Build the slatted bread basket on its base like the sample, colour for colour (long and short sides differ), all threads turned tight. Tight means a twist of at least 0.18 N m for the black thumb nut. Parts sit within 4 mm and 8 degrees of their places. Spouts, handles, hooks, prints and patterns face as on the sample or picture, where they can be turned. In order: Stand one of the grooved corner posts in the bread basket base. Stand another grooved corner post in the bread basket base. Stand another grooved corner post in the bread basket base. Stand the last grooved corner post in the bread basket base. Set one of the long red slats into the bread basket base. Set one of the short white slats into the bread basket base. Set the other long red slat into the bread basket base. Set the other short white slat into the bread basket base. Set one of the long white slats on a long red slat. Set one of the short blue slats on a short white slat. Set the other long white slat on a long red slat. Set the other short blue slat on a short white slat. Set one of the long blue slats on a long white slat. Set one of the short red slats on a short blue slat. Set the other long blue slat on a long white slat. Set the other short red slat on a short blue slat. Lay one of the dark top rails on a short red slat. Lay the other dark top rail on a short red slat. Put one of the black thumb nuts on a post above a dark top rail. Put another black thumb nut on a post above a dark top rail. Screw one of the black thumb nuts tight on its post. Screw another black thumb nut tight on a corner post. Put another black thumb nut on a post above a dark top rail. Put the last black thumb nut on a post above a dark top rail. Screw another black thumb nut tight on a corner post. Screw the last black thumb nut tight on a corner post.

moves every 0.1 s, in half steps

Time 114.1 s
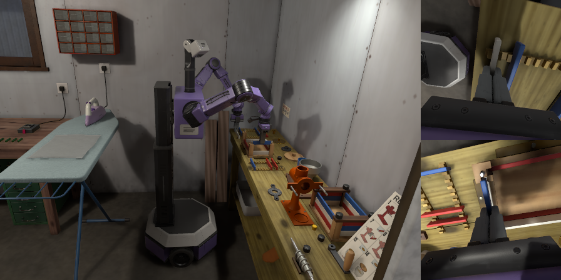C522 R589664652500600500490500600006e544571592 L558684757500600500600500509006e509563771

hold
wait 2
R500518500
R500538500
R500552500498498501500
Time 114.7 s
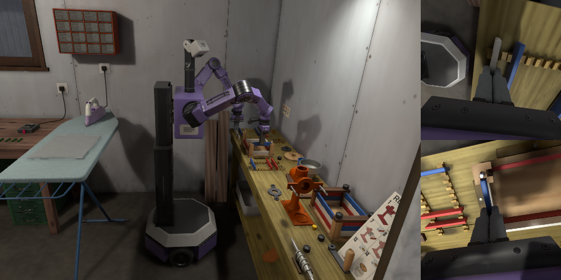C522 R589667652500600500490500600006e545571593 L558684757501600500600499509006e509563771

R501554502
R500546500e515524506
R498538501
R500524500
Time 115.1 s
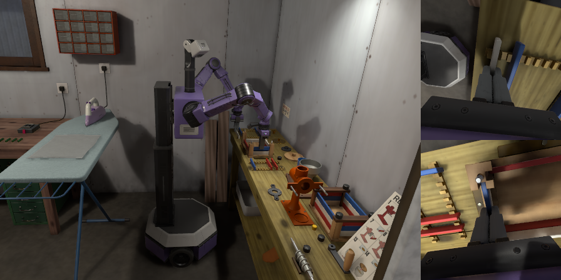C522 R589674652500600500489500599006e547575594 L558684757500600500600500509006e509563771

hold
hold
hold
R500502500500500500518 L498484501
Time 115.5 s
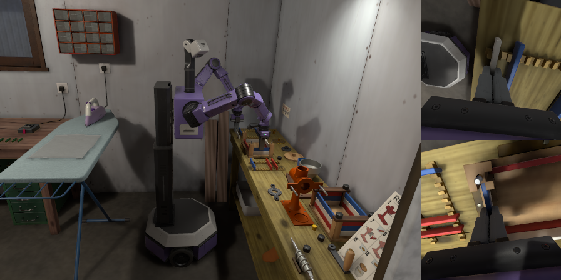C522 R589675652500600500490500599006e548576594 L558684757501600500600499509006e509563771

R500498500 L498460501
R500480500 L500424500
R497456500 L499394498
R497430497500492500500 L499374493
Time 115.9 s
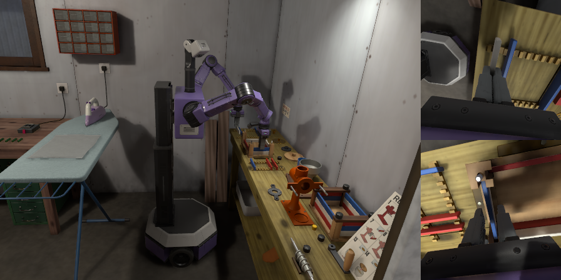C522 R589673652500600500490500599024e547574594 L558675757501600500600499509006e502559771

R496416495500484500500e477472475 L500368484
R495422488500472500500 L506388454
R492436481500462500500 L513416422
R486454470501454502500 L517450389
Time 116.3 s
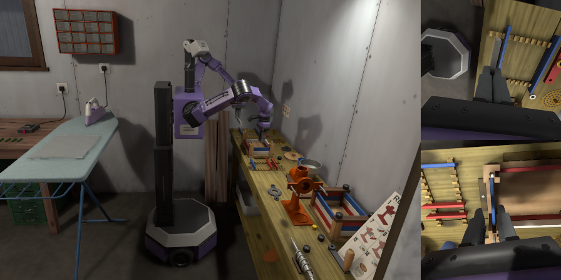C522 R588661651500600500478500597024e543570589 L559657752501600500600499509006e493552768

R482468460501450502500 L520476368e542480438
R476480450500448500500 L521492357e554484434
R472490442500448500500 L521498354
R469494435500446500500 L521500354
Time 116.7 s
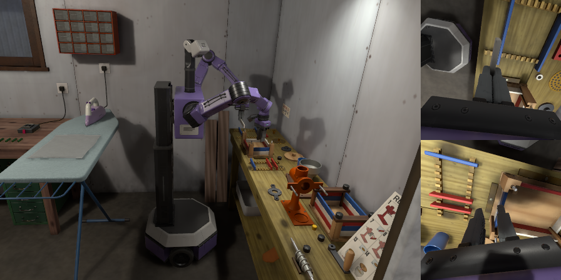C522 R584657643500600501449500586024e540570580 L563654728500600501600500509006e500549757

R468498430498446501500e471522422 L522502351
R467500429498446501500 L522502351
R468502430498448501500 L522502351
R469504435500448500500 L521500357
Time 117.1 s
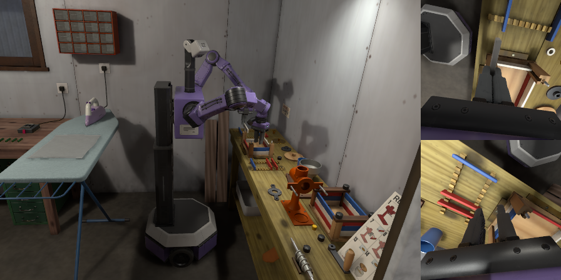C522 R579657632500600500426500567024e535574568 L566654705500600501600500509006e509548743

R470508439500448500500 L519500367
R471514443500446500500 L517500389
R475522448498446501500e473538449 L515502415
R478528455498446501500e477542454 L509502448
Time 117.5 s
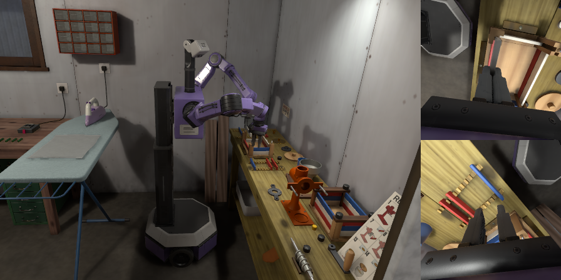C522 R575659623500600500410500543024e529579558 L569654688500600500600500509006e514550731

R482534463498448501500e484544462
R486542470500448500500 L501500492
R488548476500448500500
R490556482500448500500
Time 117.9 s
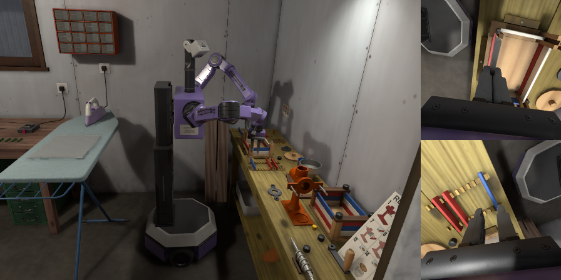C522 R572665618500600500401500515024e527586552 L569654686500600500600500509006e515551729

R493558488500452500500
R495552494499460498500
R499540498499470498500
R500524500500480500500
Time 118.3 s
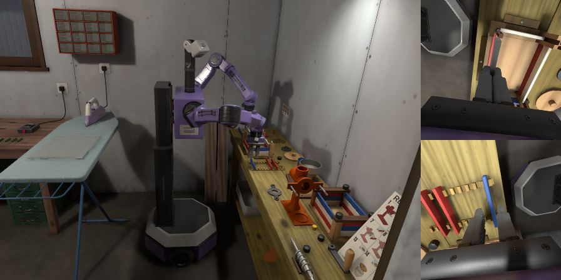C522 R572673617500600500400500493024e528590551 L569654686500600500600500509006e515551729

R500512500500490500500
hold
hold
hold
R498518501 L500516500
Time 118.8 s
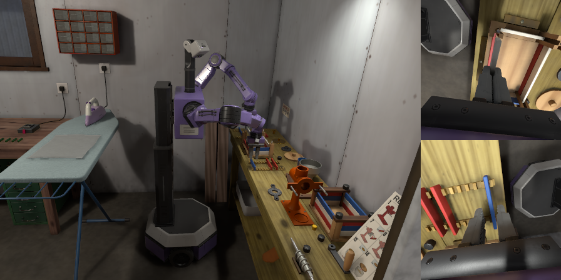C522 R572674617500600500400500490024e528590551 L569654686500600500600500509006e515551729

R498538501 L500534500
R498552501 L500548500
R500554500e514522504 L500548500
R500542500 L500542500
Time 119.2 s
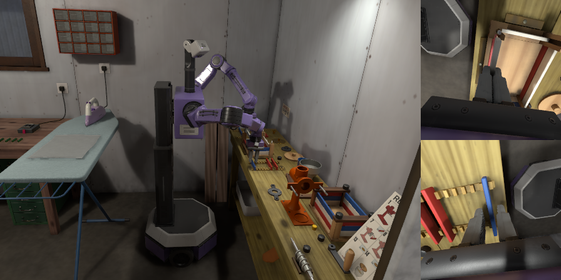C522 R571681617500600500400500491024e530592552 L569660686500600500600500509006e518553728

R500528500 L498532501500498500500
L498522501
hold
R500502500 L500504500500500500500
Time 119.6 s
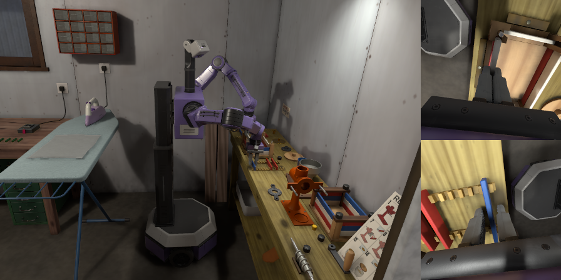C522 R571684617500600500400500491024e531594552 L569664686500600500600500510006e520554727

R500500500500500500476 L500500500
hold
hold
R500500500
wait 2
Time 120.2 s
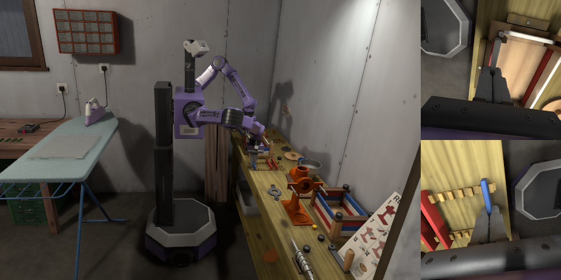C522 R572685617500600500400500491006e531594552 L569664686500600500600500510006e520554727

L500518500
L500536500
L500552500
L500554500
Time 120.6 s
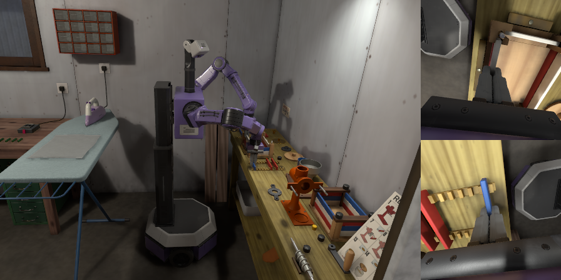C522 R572685617500600500400500491006e531594552 L569668686500600500600500510006e522556725

L500546500
L498538501
hold
L500512500
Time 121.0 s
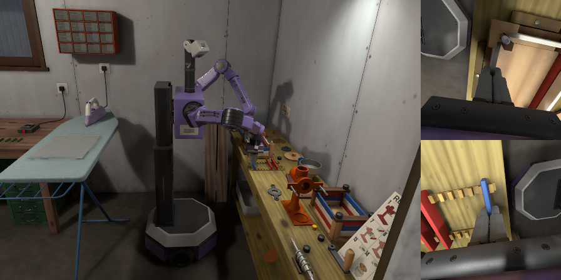C522 R572685617500600500400500491006e531594552 L569675686500600500600500510006e525559723

L500504500
hold
hold
R500482500 L500502500500500500518
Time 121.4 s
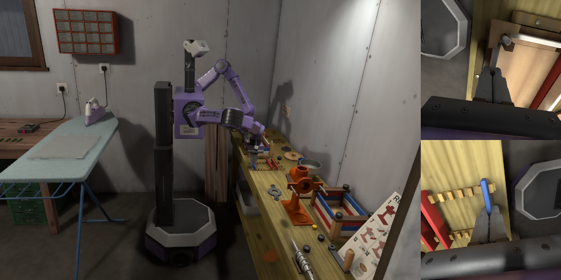C522 R571685617500600500400500491006e531594552 L569675686500600500600500510006e525559723

R500458500500502500500 L500498500
R500426500500506500500 L500482500
R498404501500512500500 L500458500
R498390501500524500500e471464490 L501426504
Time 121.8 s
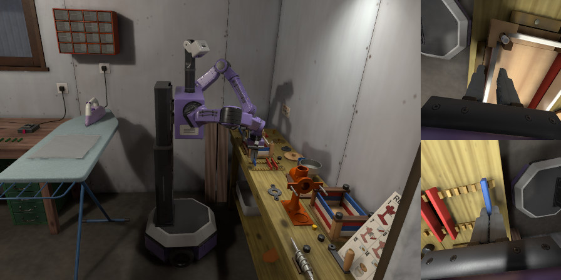C522 R572676617500600500400500493006e528591551 L569673686500600500600500510024e524558724

R499388506500536500500e475462495 L503406513
R502398514500544500500 L515406540
R503416529500546500500 L527422569
R507440552498546501500 L539452600
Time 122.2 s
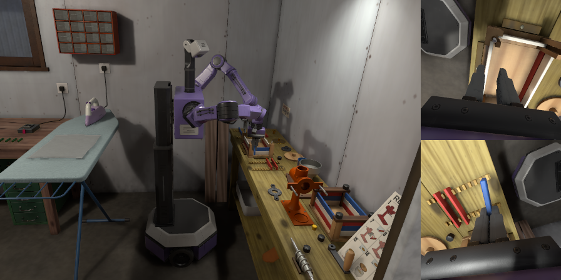C522 R572659618501600500401501514006e525584551 L571659691500600500600500510024e518552731

R510460575500548503500 L548476619
R514478595501548502500 L551492629
R516490609500550500500e554454593 L552500634
R515498615502550499500 L552500634
